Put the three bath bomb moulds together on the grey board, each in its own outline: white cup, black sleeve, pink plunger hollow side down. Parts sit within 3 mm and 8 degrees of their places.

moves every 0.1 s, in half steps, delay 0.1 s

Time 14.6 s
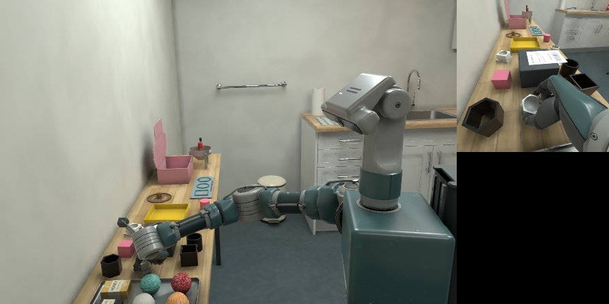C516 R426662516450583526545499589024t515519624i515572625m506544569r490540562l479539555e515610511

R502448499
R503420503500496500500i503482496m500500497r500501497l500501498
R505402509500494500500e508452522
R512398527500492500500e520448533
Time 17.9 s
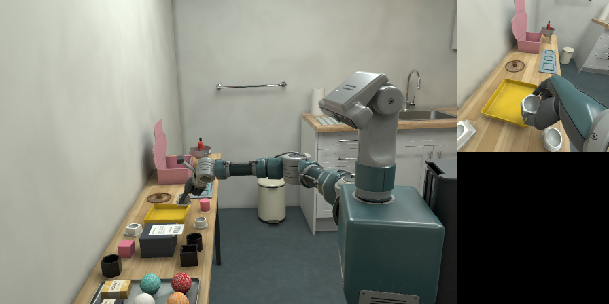C516 R451640599444583508513499599025t515519624i515572625m506545563r490543556l478542551e557597550

R502496496500500500500 B506460500
B507457500
B507454500
B508452499
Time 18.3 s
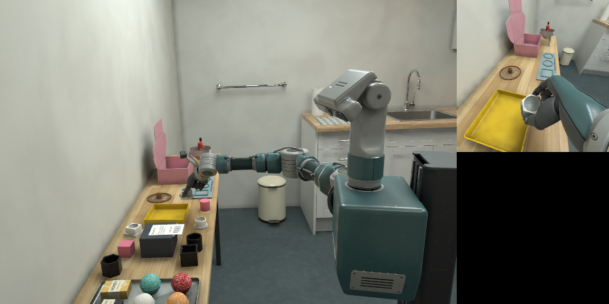C516 R452640615444583508513499599025t515519624i515572625m506545563r490543556l478542551e558597567

B508450500
B509449500
Rt503518497 B509448500
B509448500
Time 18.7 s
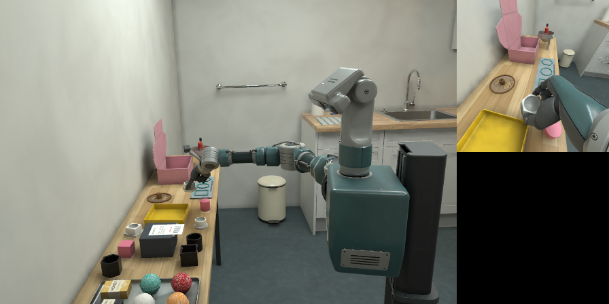C516 R453640636444583508513499599025t515519624i515572625m506545563r490543556l478542551e559597588

B508449500
B508450500
B508452500
Rt500518496 B508453500
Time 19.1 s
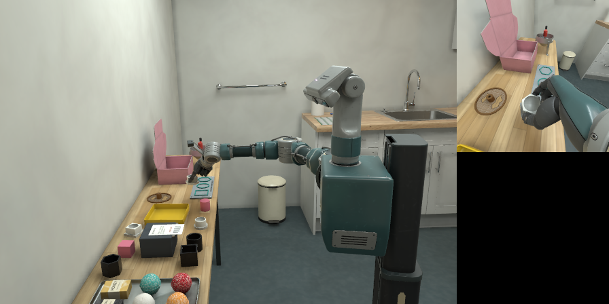C516 R455640658444583508513499599025t516519625i515572625m506545563r490543556l478542551e561597610

B508456500
B507459499
B506463499
B505467500
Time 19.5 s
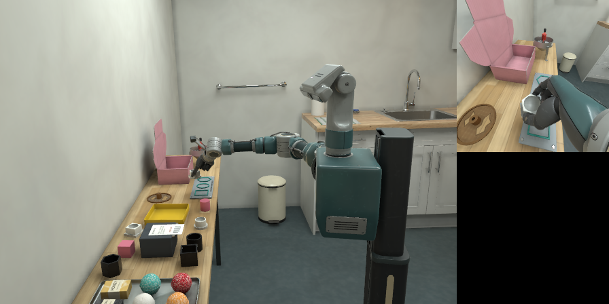C516 R456640679444583508513499599025t515519625i515572625m506545563r490543556l478542551e562597633

B505471500
B504475500
B503480500
B502485500
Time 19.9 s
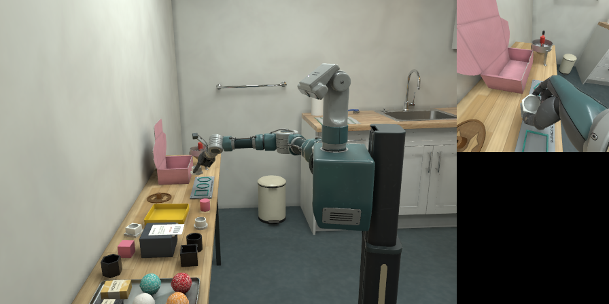C516 R457640690444583508513499599025t515519625i515572625m506545563r490543556l478542551e563597642

B502491500
hold
hold
hold
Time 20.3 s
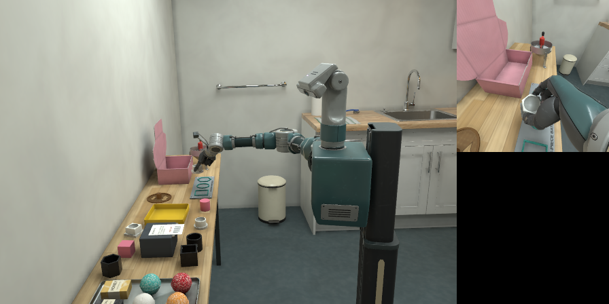C516 R457640694444583508513499599025t515519625i515572625m506545563r490543556l478542551e563597646

hold
hold
hold
hold
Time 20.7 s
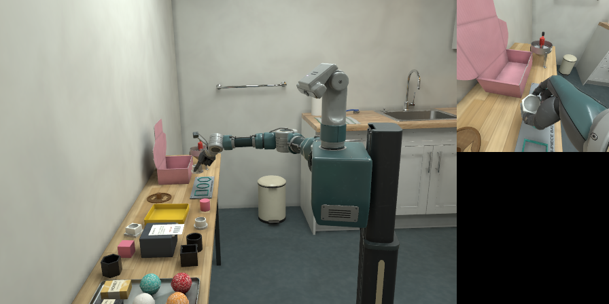C516 R457640694444583508513499599025t515519625i515572625m506545563r490543556l478542551e563597646

hold
R509506521500498500500
R518516547500494500500
R527528574500490500500
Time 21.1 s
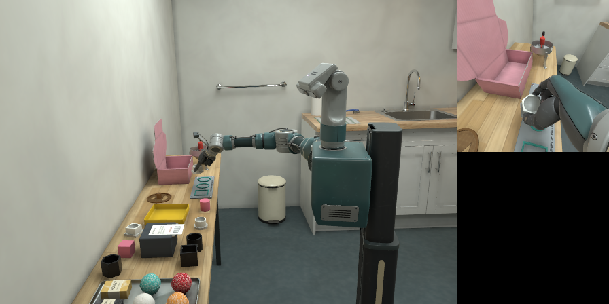C516 R458641697444583507512499599025t515519625i515572625m506545563r490543556l478542551e563597646

R532534585500488500500
R532538585501488502500
R527540574503490500500
R518538547
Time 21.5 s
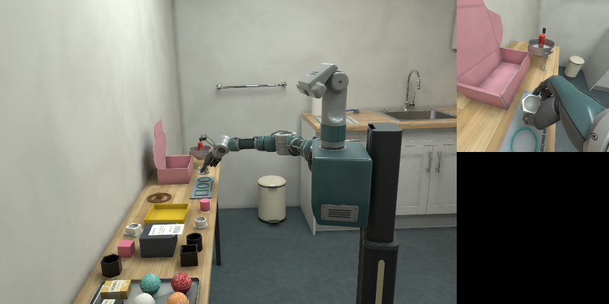C516 R463649715444583502503500600025t515519625i515572625m506545563r490543556l478542551e563600645

R511534522500498500500
R505520506
hold
hold
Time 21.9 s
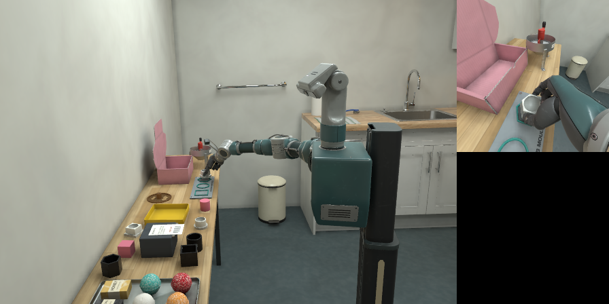C516 R465655720444583501501500600025t515519625i515572625m506545563r490543556l478542551e558603644

R503496495
hold
R501500494502500499500
R498502494
R495504494
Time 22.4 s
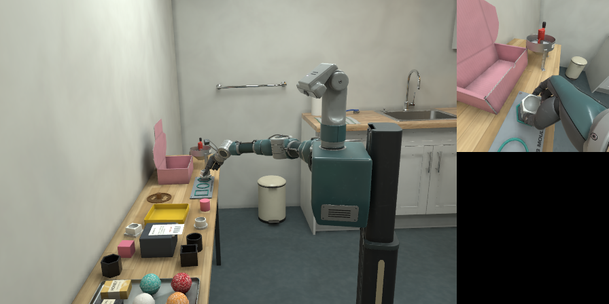C516 R465656720444583501501499600025t515519625i515572625m506545563r490543556l478542551e558603644

R495504494
R495504494
R496502495502500499500
R499504496
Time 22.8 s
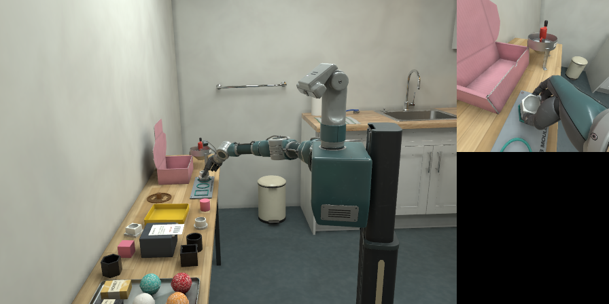C516 R463657720444583501501499600025t515519625i515572625m506545563r490543556l478542551e556604642

R501504494
R503506495
R503506495
R503506495
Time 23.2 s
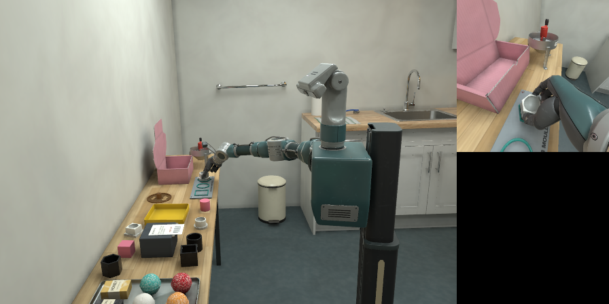C516 R463659720445583502501499600025t515519625i515572625m506545563r490543556l478542551e554605642

R503504495
R503502495
R503502495
R503502495
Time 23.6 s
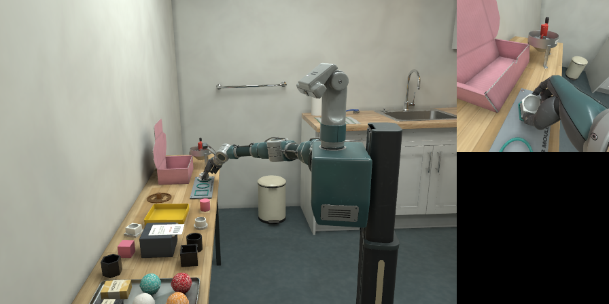C516 R463660720445583502501499600024t516519624i515572625m506545563r490543556l478542551e554606641

R503504495
hold
hold
R503498495
hold
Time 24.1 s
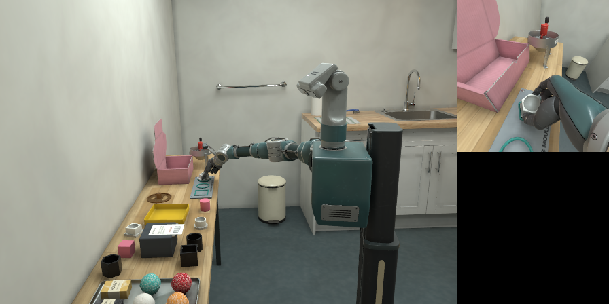C516 R463660720445583502501499600024t516519624i515572625m506545563r490543556l478542551e554606641

hold
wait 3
R502500496t500509498i501491498
R502502496t500501500i500499500
Rt500499500i500501500
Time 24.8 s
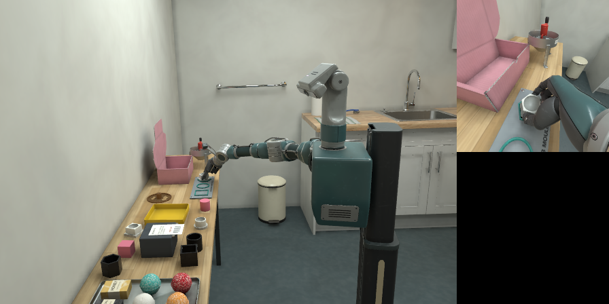C516 R463660720445583502501499600025t516519624i515573625m506545563r490543556l478542551e554606641

R503500495t500499500i500502500
Rt500498500i500502500
R505492493t500498500i500502500
R508472491t499492500i500508500m500499504r500499504l500499503
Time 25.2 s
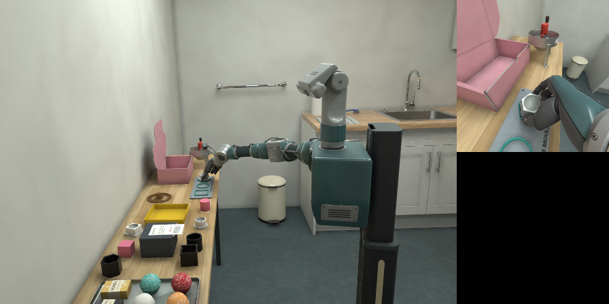C516 R463660720445583502501499600029t516516624i515576626m506545563r490543556l478542551e554606642

R512452483t499488500i500513500m500499506
R514446454500498500500t499489500i500513500m500500506r500498507l501498506
R517452424498494501500m500500506l500499503
R517466401500492503500m500500505r500501503l500500503
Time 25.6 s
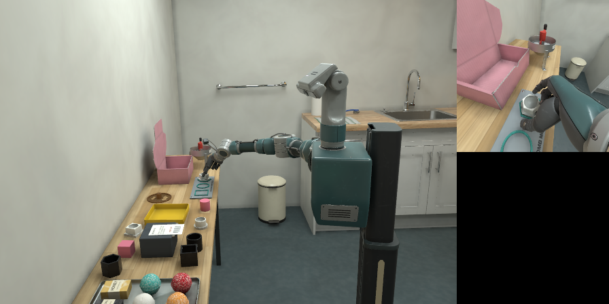C516 R465651712445583501500499600047t515504625i515590626m506544570r490541563l478540556e566601646

R514478388500490503500m500499504r500500502l500500502
R511490382500490503500r500500502
R510496383498490501500m500500501r500499502
R510500383498488501500l501500501
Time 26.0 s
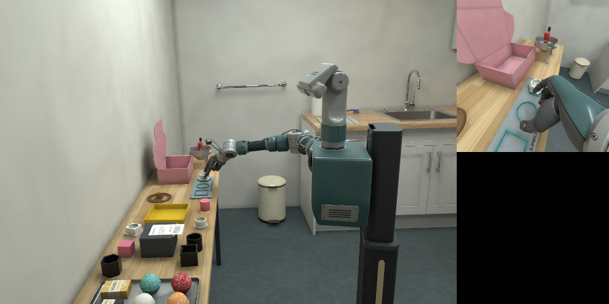C516 R468648691443582499495498600048t515503624i515590626m506543574r490541565l478540558e577599648

R510498383497488503500
R510498383497486503500e525488502
R510498383498486504500l500499501
R510498383500486503500
